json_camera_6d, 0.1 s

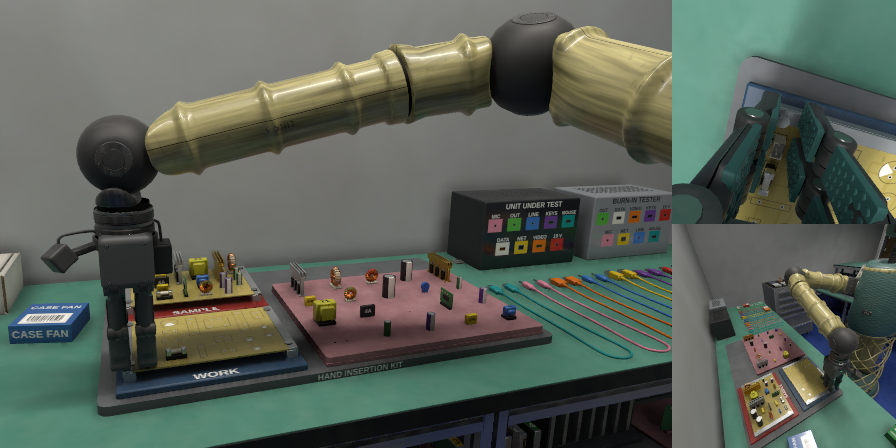R -242 148 656, -2 97 23, -35 -23 91, 18. Camera 359, 3 -97 -23
{"arm": {"position": [-0.242, 0.148, 0.656], "rotation": [-0.936, 0.061, -0.347, -0.352, -0.225, 0.909], "gripper": 0.018}}

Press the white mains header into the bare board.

{"arm": {"position": [-0.242, 0.148, 0.656], "rotation": [-0.936, 0.057, -0.348, -0.352, -0.225, 0.908], "gripper": 0.018}}
